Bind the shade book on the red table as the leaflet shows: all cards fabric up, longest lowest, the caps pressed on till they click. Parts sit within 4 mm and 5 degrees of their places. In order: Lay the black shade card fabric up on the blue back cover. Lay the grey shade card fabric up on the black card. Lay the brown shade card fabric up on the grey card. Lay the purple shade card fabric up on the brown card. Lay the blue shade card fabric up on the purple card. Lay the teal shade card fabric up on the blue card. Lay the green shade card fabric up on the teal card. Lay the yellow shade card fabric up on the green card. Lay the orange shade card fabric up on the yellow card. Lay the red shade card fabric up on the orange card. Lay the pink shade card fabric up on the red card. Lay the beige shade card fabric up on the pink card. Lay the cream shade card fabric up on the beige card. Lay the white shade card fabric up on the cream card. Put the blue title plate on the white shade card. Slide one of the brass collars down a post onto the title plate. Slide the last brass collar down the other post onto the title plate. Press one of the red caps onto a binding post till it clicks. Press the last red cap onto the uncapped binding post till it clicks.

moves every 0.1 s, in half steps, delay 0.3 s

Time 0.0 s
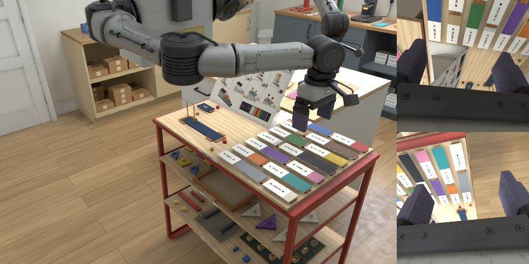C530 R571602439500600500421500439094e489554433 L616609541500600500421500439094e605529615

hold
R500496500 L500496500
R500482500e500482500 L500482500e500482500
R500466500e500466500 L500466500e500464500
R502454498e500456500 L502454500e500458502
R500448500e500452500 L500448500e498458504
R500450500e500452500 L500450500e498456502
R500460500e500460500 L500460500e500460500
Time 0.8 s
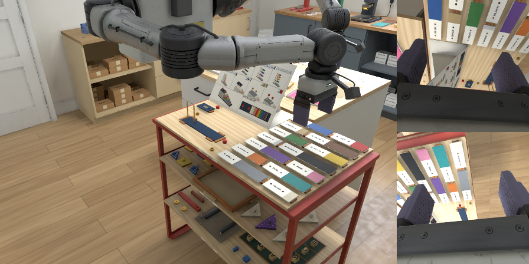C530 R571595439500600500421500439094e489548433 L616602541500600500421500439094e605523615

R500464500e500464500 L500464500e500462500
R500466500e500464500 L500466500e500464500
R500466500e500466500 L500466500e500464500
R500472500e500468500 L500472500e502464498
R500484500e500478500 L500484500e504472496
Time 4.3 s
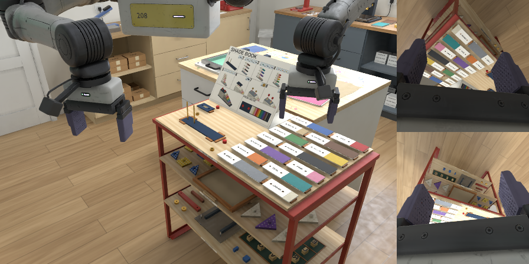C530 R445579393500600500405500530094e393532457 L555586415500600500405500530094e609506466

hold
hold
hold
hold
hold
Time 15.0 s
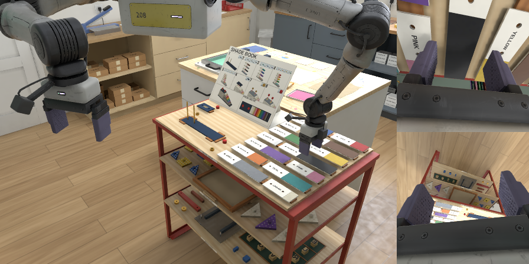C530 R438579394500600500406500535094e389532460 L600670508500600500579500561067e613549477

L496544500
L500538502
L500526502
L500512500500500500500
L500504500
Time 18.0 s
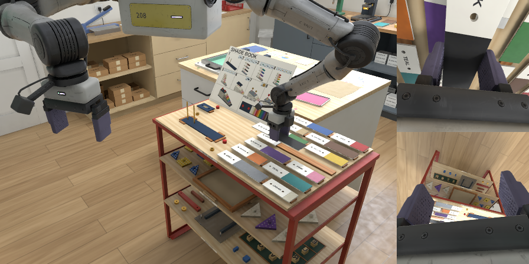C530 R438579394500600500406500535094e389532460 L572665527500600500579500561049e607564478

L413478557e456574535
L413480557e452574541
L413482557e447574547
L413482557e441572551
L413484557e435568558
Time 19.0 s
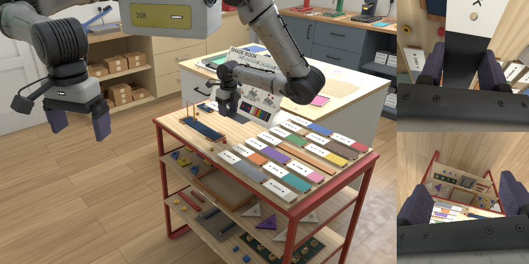C530 R438579394500600500406500535094e389532460 L522653561500600500579500561049e577605504

L434508544
L453514527
L475516515
L492510506
hold
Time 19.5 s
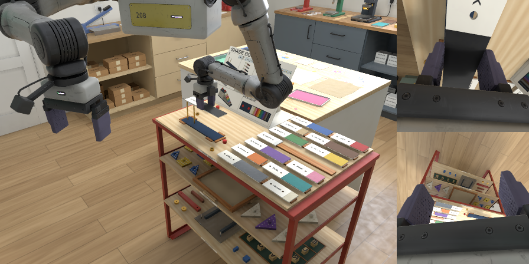C530 R438579395500600500406500535094e389532460 L501654574500600500579500561049e559613518

hold
L500500498
L498502498
L498506498
L500510498
L500512500
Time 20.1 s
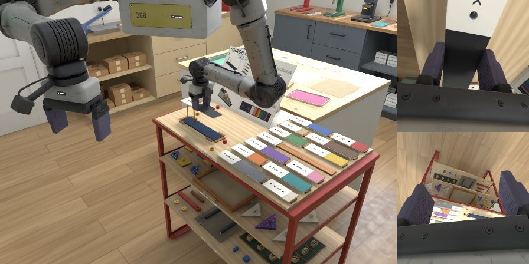C530 R438579394500600500406500535094e389532460 L499656576500600500579500561049e558613519

L500512500
L500508500
hold
hold
hold
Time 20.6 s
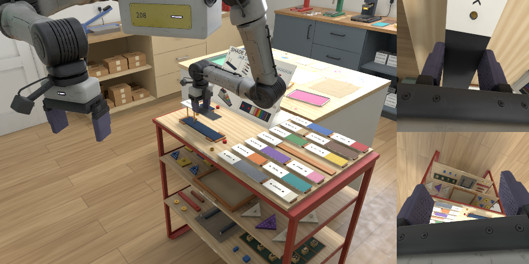C530 R438579394500600500406500535094e389532460 L499659575500600500579500561049e558613519

hold
L500518500
L500536500
L500546500
L500548500
L500550500
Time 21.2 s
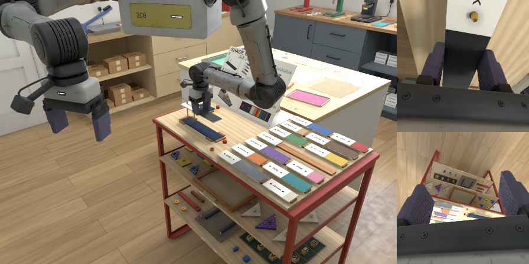C530 R438579394500600500406500535094e389532460 L499663575500600500579500561049e557613518

L500550500
L500546500
L500538500e488506495
L500524500
L500510498
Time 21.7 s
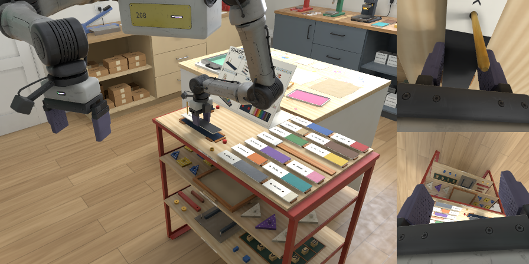C530 R438579394500600500406500535094e389532460 L499676575500600500579500561049e556614518

L500502500
hold
hold
L500500500500500500518
hold
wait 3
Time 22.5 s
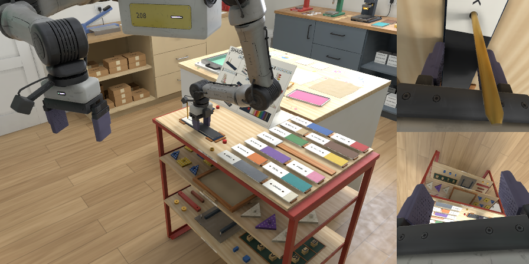C530 R438579394500600500406500535094e389532460 L499680575500600500579500561049e554615518

hold
hold
hold
L500494498
L502484496
L509472483
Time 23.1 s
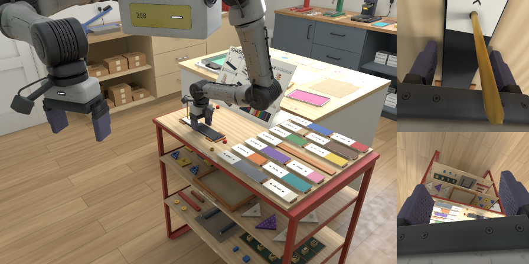C530 R438579394500600500406500535094e389532460 L499680575500600500579500561067e554615518

L520464463
L531466438
L540478422
L543490411
L545494409e550470423
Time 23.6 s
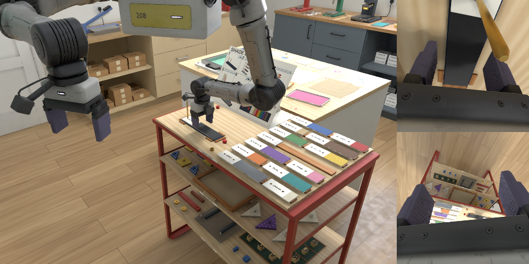C530 R438579395500600500406500535094e389532460 L502674570500600501579500561067e561613511

L545494409e550464423
L545496407e552458429
L547496407e552454433
L547494409e550448435
L545494409e547444439
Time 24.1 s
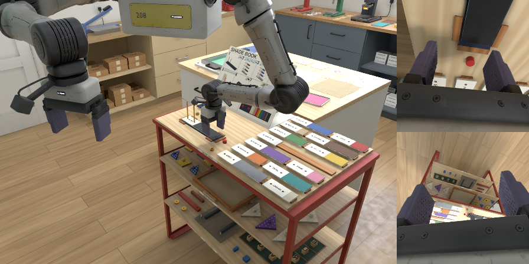C530 R438579394500600500406500535094e389532460 L514671545500600500579500561067e575604491

L545496409
L545496409
L545494409
L543498413
L539502420
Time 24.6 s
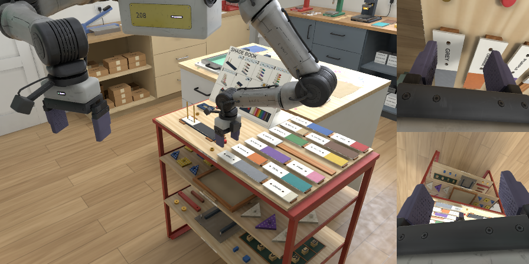C530 R438579394500600500406500535094e389532460 L525669522500600500579500561067e586591477

L531508438
L518514463
L507514484
hold
hold
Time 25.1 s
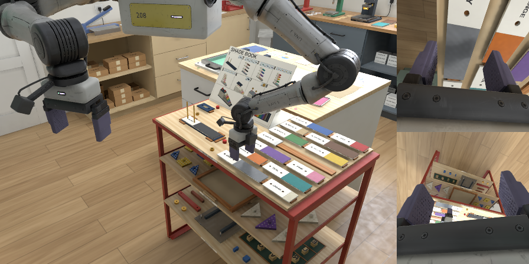C530 R438579394500600500406500535094e389532460 L537670499500600500579500561067e595576468

hold
L500508502
L502520502
L502532502
L500540500
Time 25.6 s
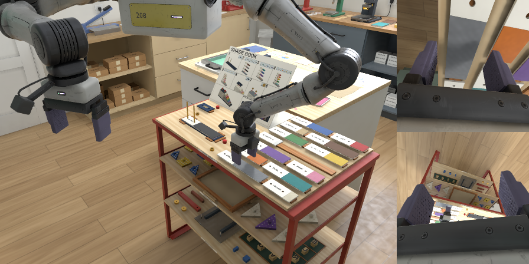C530 R438579394500600500406500535094e389532460 L537671498500600500579500561067e595576467

L500534500498500500500
L500522502
L500512502
L500504498
hold
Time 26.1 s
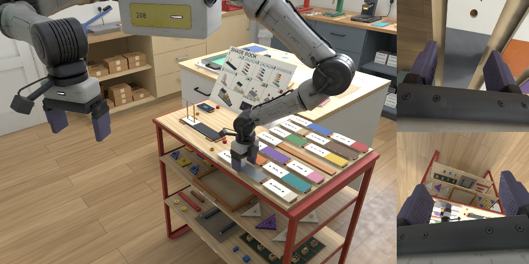C530 R438579395500600500406500535094e389532460 L537680498500600499579500561067e592581469

L500498500500500500460
L500500502500500500460
L500500500500500500460
hold
L500500500500500500460
L500500500500500500460
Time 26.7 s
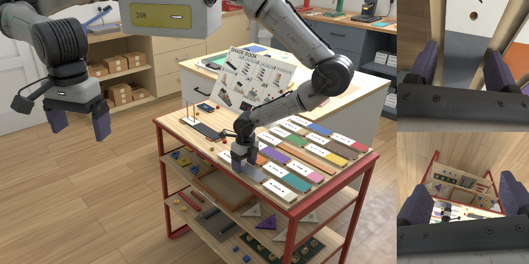C530 R438579394500600500406500535094e389532460 L537681498500600499579500561067e592581469

L500500500500500500490e496500492
L500500500500500500490
L500498500500500500490
L500488504
L496474508
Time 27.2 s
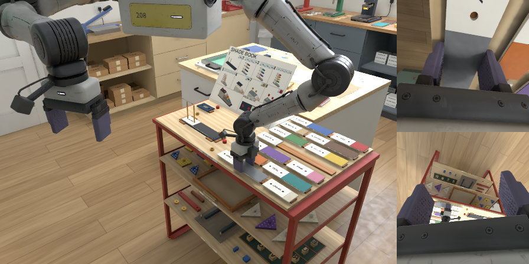C530 R438579395500600500406500535094e389532460 L537681498500600499579501561049e591581468

L487460525
L479450545
L468452568
L461458580
L455464589
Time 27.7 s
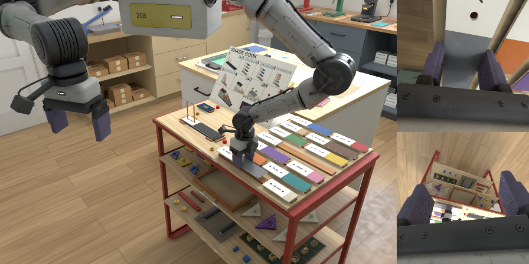C530 R438579394500600500406500535094e389532460 L535674502500600499579500561049e593580469

L455466591
L455468591
L455470591e457556551
L453470593e451556557
L453472593e452554565
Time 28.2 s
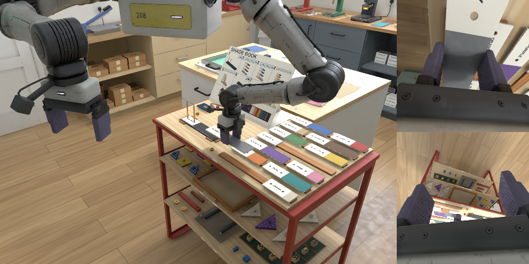C530 R438579394500600500406500535094e389532460 L524663525500600499579500561049e586593481

L455474593
L455478593
L453484593
L453488593
L457498589
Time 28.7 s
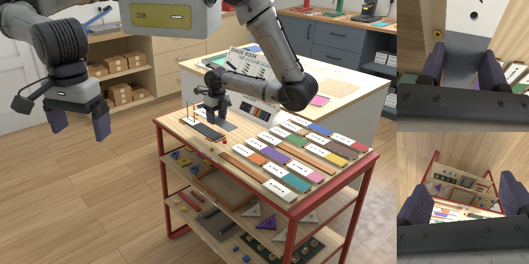C530 R438579395500600500406500535094e389532460 L513656548500600499579501561049e575605495

L464508576
L475514550
L487516525
L496510508
hold
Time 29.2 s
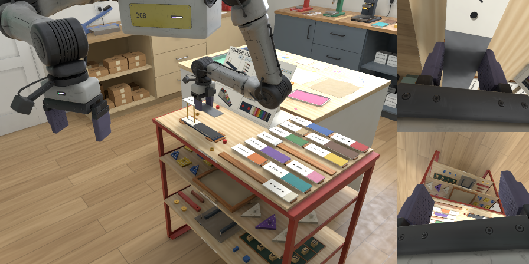C530 R438579395500600500406500535094e389532460 L501654572500600499579501561049e561612517

hold
hold
L498504498
L498508496
L498510496
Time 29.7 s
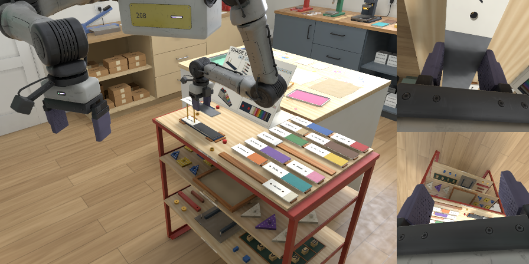C530 R438579394500600500406500535094e389532460 L500656576500600499579500561049e559613520

L500512498
L500514500e494504492
L500516500
L500524500
L500534500
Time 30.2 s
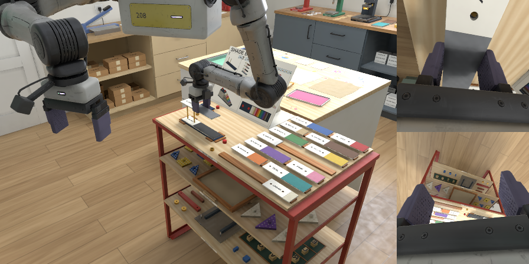C530 R438579395500600500406500535094e389532460 L499659575500600499579500561049e558613519

L500542500
L500546500
L500548500
L500546500
L500542500
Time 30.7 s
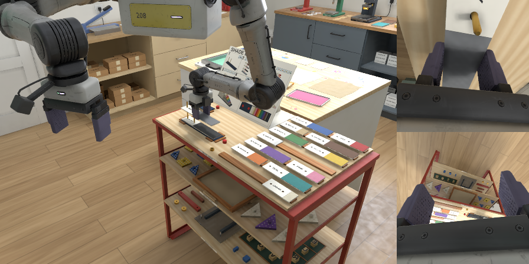C530 R438579394500600500406500535094e389532460 L499668575500600499579500561049e557614518

L500536500
L500522500
L500510500
hold
hold
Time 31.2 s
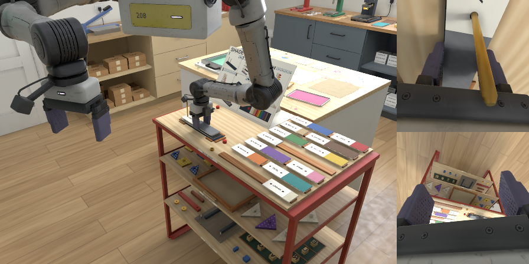C530 R438579394500600500406500535094e389532460 L499680575500600499579500561049e554614518

L500502500500500500518
hold
hold
hold
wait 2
L500496500
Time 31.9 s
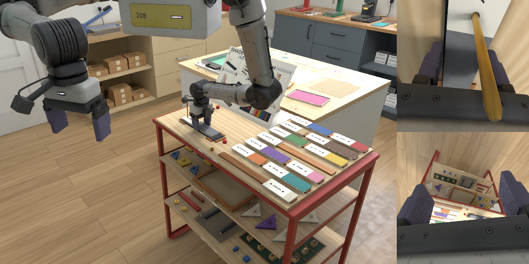C530 R438579394500600500406500535094e389532460 L499680575500600499579501561063e554614518

L502486500
L510474497
L535466488e533492476
L561464478500500500494
L584476467500500500500
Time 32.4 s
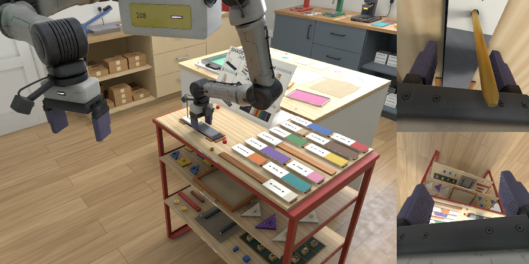C530 R438579395500600500406500535094e389532460 L500677575500600499579500561067e556614518

L598488466
L602496464
L602496464e571456452
L602498464e567452450
L604498464e566446456
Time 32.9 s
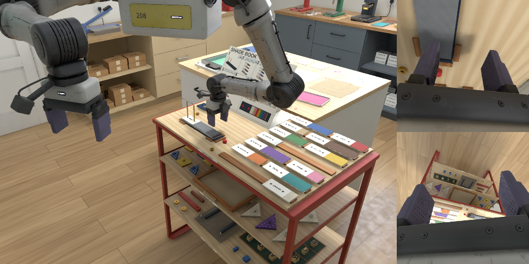C530 R438579394500600500406500535094e389532460 L520671568500600500579500561061e571608509

L604498464e564442458
L602496464e560440461
L602496464
L602496464
L604498464
